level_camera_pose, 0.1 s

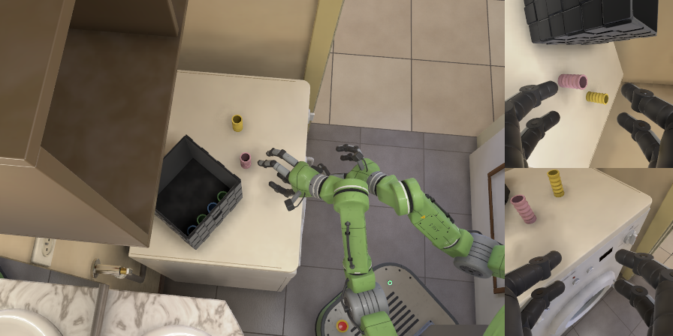R 214 1288 424, -56 62 54, 71 3 70, 55, tips 18 -36 147, 18 35 147, -18 36 147, -18 -36 146. L 43 1243 390, -70 56 44, -36 -81 46, 65, tips 18 41 146, 18 -40 147, -18 -41 147, -18 41 147. Camera 2234, -1 95 30, 100 1 0
R554822356444562554571503570055t500500500i500500500m500500500r500500500 L511811348430556544464419546065t500500500i500500500m500500500r500500500

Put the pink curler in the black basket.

R554822356445564555571500571056r500500501 L509812350432559544487431572065i500499500r500501500
